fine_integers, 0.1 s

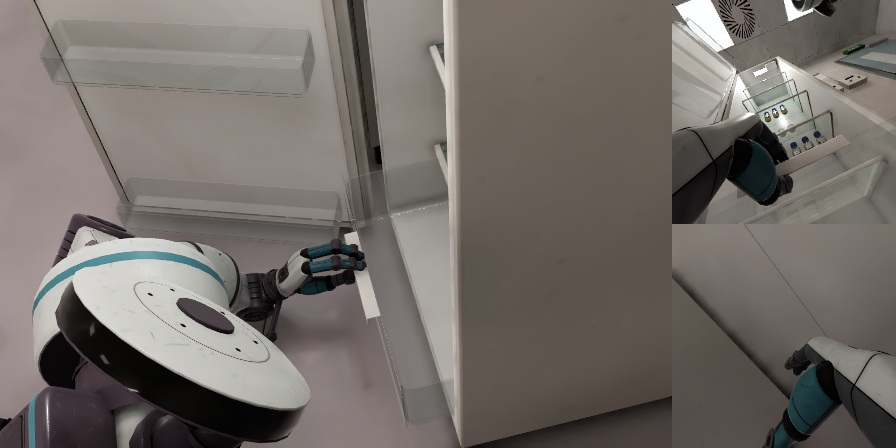R 855 -106 442, 7 95 -30, 100 -6 6, 119, tips 21 -14 152, 30 130 154, 6 130 155. L 480 572 245, 98 -19 -3, -3 0 -100, 15, tips 21 -45 152, 29 -79 154, 6 -81 151. Camera 396 -471 1829, 3 59 -81, 97 -21 -11
85515,-10561,44249,-14560,-14417,-11381,11900,2129,-1355,15192,2995,12956,15361,574,13024,15452,47990,57151,24518,-11358,13724,-13397,1511,2084,-4453,15203,2853,-7894,15430,649,-8113,15136

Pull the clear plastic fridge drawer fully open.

85531,-10581,44236,-14562,-14415,-11382,11900,2124,-1353,15192,2996,12954,15362,572,13022,15453,47909,57179,24481,-11441,13810,-13306,185,1994,-4452,15202,2784,-7901,15433,649,-8217,15140
